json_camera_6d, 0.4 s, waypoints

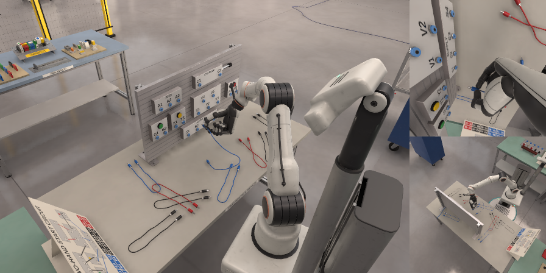R 0 -43 1488, -93 36 -2, 25 68 69, 0, tips 24 52 154, 27 78 157, 9 64 89, -15 61 79, -31 59 72. Base. Camera 1093, 1 -78 -63
{"arm": {"position": [0.000, -0.043, 1.488], "rotation": [-0.265, -0.638, 0.723, 0.248, 0.679, 0.691], "gripper": 0.000, "thumb": [0.024, 0.052, 0.154], "index": [0.027, 0.078, 0.157], "middle": [0.009, 0.064, 0.089], "ring": [-0.015, 0.061, 0.079], "little": [-0.031, 0.059, 0.072]}, "base": [0.000, 0.000, 0.000]}

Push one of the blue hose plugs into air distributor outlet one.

{"arm": {"position": [-0.015, 0.023, 1.555], "rotation": [-0.259, -0.684, 0.682, 0.236, 0.640, 0.731], "gripper": 0.001, "thumb": [0.026, 0.062, 0.150], "index": [0.028, 0.070, 0.152], "middle": [0.009, 0.064, 0.089], "ring": [-0.015, 0.061, 0.079], "little": [-0.030, 0.059, 0.072]}, "base": [0.000, 0.000, 0.000]}
